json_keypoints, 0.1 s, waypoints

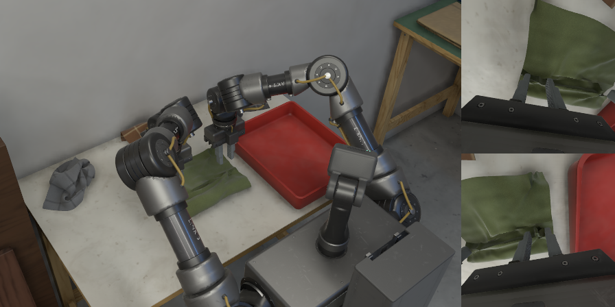R 533 -86 67, -8 1 -100, -2 -100 0, 28. L 533 96 68, -7 0 -100, -2 -100 0, 33. Base. Camera -388 659 1212, 56 -46 -69, -61 -79 3
{"right": {"points": [542.2, -86.5, 186.3, 533.5, -62.0, 66.7, 532.6, -109.6, 66.5]}, "left": {"points": [540.8, 96.3, 187.6, 532.4, 69.7, 68.0, 533.4, 122.3, 67.8]}, "base": [0.0, 0.0, 0.000]}

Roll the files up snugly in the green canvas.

{"right": {"points": [542.3, -86.2, 185.7, 533.8, -62.2, 66.0, 532.8, -109.9, 66.0]}, "left": {"points": [541.8, 95.5, 187.4, 533.5, 71.7, 67.7, 534.4, 119.3, 67.7]}, "base": [0.5, 0.0, 0.000]}
